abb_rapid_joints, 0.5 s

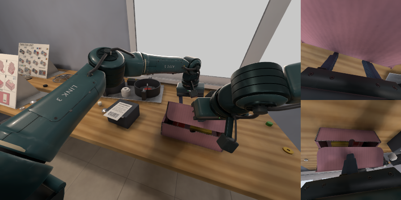R joints 134 26 -115 123 -93 57 79, 430 -29 944, 53 19 -83, -35 94 -1, 0. L joints 106 6 -113 57 -63 70 45, 598 6 869, 14 -17 -98, 2 99 -17, 70. Torso joints 249. Base. Head 21 33. Camera 112 31 1197, 78 30 -55, 35 -94 0
T_ROB_R: MoveAbsJ [133.7,25.5,-115.1,122.7,-93.5,56.7,78.7], vmax, fine, tool0;
T_ROB_R: g_MoveTo 0.0;
T_ROB_L: MoveAbsJ [106.4,5.9,-112.9,56.8,-63.3,69.8,45.1], vmax, fine, tool0;
T_ROB_L: g_MoveTo 70.1;
Set_torso [248.7];
Set_base [0.0,0.0,0.0];
Set_head [20.7,33.3];

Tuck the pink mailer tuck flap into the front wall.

T_ROB_R: MoveAbsJ [130.2,23.8,-118.9,123.9,-101.1,54.0,84.3], vmax, fine, tool0;
T_ROB_L: MoveAbsJ [106.3,5.8,-112.9,56.7,-63.3,69.8,45.0], vmax, fine, tool0;
Set_base [0.1,0.2,0.0];
Set_head [20.6,33.2];
